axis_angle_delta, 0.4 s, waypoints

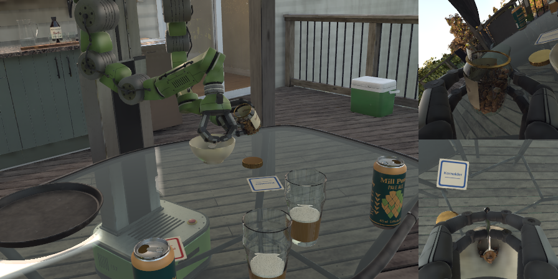R 554 -174 89, 28 -30 -91, -64 -76 6, 0, tips 18 -9 129, 18 5 129, -18 9 131, -18 -9 131. L 509 54 96, 99 9 -14, -1 -81 -58, 66, tips 19 41 146, 18 -41 146, -18 -42 146, -18 40 146. Camera 1283 -1107 518, -60 73 -33, 78 62 -5

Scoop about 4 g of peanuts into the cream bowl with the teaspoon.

right position: 0.0 0.0 0.4; rotation: -0.59 -0.81 0.00 14.3; gripper: 0.0; thumb: 0.0 0.1 -0.1; index: 0.0 0.0 0.0; middle: 0.0 -0.5 -0.3; ring: 0.0 0.5 -0.2
left position: 0.0 0.0 0.1; gripper: 5.1; thumb: 0.0 -3.9 -1.2; index: 0.0 5.1 -1.9; middle: 0.0 5.2 -1.9; ring: 0.0 -5.0 -1.8
